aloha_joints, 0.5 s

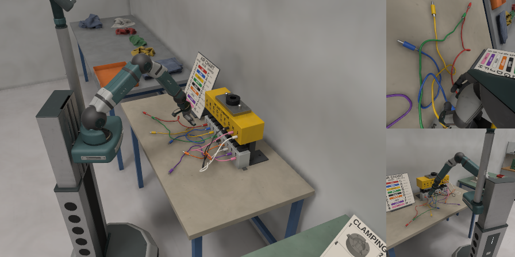R joints -43 52 94 8 -75, 520 394 920, 56 -28 -78, -20 87 -45, 15, tips 17 26 106, 18 69 107, 6 43 74. Torso joints 749. Base. Camera 516 -1315 2060, 0 83 -56, 100 0 -1
[-0.756, 0.906, 1.633, 0.142, -1.309, 0.16, 0.017, 0.026, 0.106, 0.018, 0.069, 0.107, 0.006, 0.043, 0.074, 0.749, 0.000, 0.000, 0.000]

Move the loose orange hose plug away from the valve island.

[-0.596, 0.702, 2.089, -0.231, -0.767, 0.16, 0.018, 0.025, 0.106, 0.018, 0.069, 0.107, 0.006, 0.044, 0.073, 0.749, 0.000, 0.000, 0.000]
